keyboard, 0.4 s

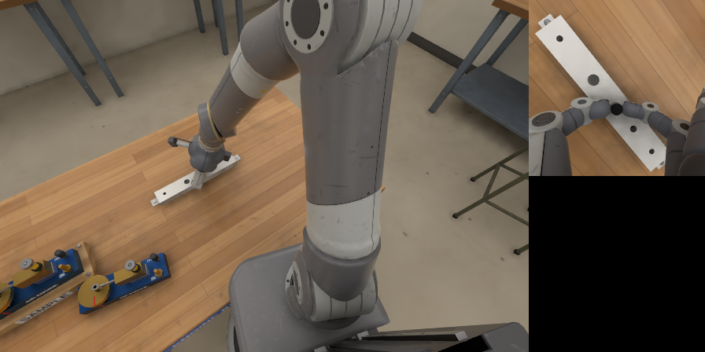R -205 689 453, -36 93 10, 11 -7 99, 14, tips 0 -20 158, 30 121 161, 0 17 160, -30 125 157. Base. Camera 720, 0 85 53, 100 0 0

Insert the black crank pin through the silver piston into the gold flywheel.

> r6 x14 thumb 0 5 -3 index 0 -13 11 middle 0 -8 -4 ring 0 -11 9
